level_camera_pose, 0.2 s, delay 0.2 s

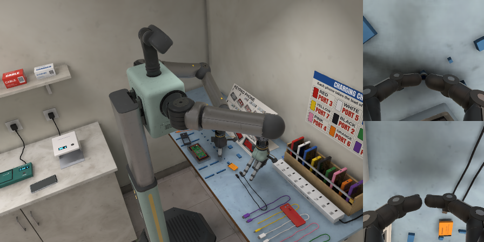R 301 1142 1089, -1 100 0, -77 0 -64, 2, tips 0 -11 129, 23 103 129, 0 9 130, -23 103 129. L 114 1207 1287, 0 100 2, -19 2 -98, 4, tips 0 11 129, 23 -92 138, 0 -10 131, -23 -92 138. Base. Camera 2066, -6 59 81, 99 10 0
R575785522499600500423500436002t500500500i500500500m500500500r500500500 L529802572500600502481502402004t500500500i500500500m500500500r500500500 B500500500

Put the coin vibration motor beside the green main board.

R575785522499600501423500436003 L529798572500600501481502402000t500498498i500505503m500504497r500502501
